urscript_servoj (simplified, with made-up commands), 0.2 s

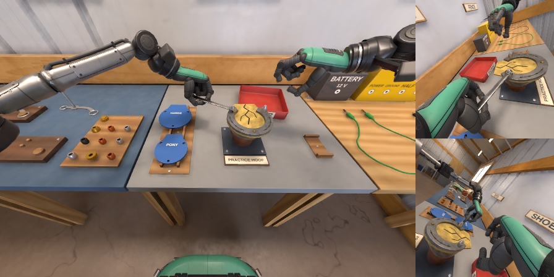R joints 97 71 -74 93 146 -56 -63, 556 -208 183, 18 51 -84, 28 79 54, 16, tips 17 25 106, 17 69 108, 6 43 75, -10 41 66, -21 39 59. L joints 101 36 -82 82 111 -58 -10, 583 13 106, -19 -24 -95, -56 82 -9, 0, tips 18 -41 106, 19 -50 107, 7 -45 63, -10 -43 56, -22 -42 50. Torso joints 170. Base. Head 0 34. Camera 183 0 371, 68 0 -73, 0 -100 0
right: servoj([1.6851, 1.2422, -1.2969, 1.6308, 2.5533, -0.9849, -1.0953])
right: rq_move(213)
right: set_thumb([0.017, 0.025, 0.106])
right: set_index([0.017, 0.069, 0.108])
right: set_middle([0.006, 0.043, 0.075])
right: set_ring([-0.010, 0.041, 0.066])
right: set_little([-0.021, 0.039, 0.059])
left: servoj([1.7666, 0.6253, -1.4262, 1.4364, 1.9453, -1.0100, -0.1737])
left: rq_move(255)
left: set_thumb([0.018, -0.041, 0.106])
left: set_index([0.019, -0.050, 0.107])
left: set_middle([0.007, -0.045, 0.063])
left: set_ring([-0.010, -0.043, 0.056])
left: set_little([-0.022, -0.042, 0.050])
set_torso([0.170])
set_base([0.000, 0.000, 0.0000])
set_head([-0.0014, 0.5996])

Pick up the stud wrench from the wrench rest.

right: servoj([1.6861, 1.2433, -1.2964, 1.6330, 2.5528, -0.9844, -1.0942])
right: set_index([0.017, 0.068, 0.108])
right: set_middle([0.006, 0.044, 0.074])
right: set_ring([-0.010, 0.041, 0.065])
right: set_little([-0.022, 0.039, 0.060])
left: servoj([1.7560, 0.6156, -1.4117, 1.4162, 1.9566, -1.0148, -0.2217])
left: set_thumb([0.021, -0.058, 0.094])
left: set_index([0.023, -0.035, 0.095])
left: set_ring([-0.010, -0.043, 0.055])
set_base([0.000, 0.000, 0.0003])
